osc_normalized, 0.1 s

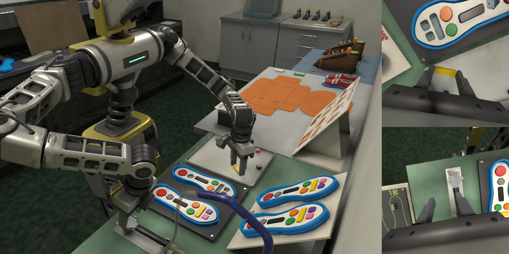R 326 -305 926, -29 -3 -96, -8 100 0, 50. L 447 105 865, 0 0 -100, -81 59 0, 51. Base. Camera 756 -665 1512, -47 72 -51, 84 55 -1

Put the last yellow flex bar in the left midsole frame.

[0.000, 0.000, 0.000, 0.000, 0.000, 0.000, 0.09, -0.005, -0.038, 0.006, 0.001, 0.002, -0.108, 0.18, 0.000, 0.000, 0.000]
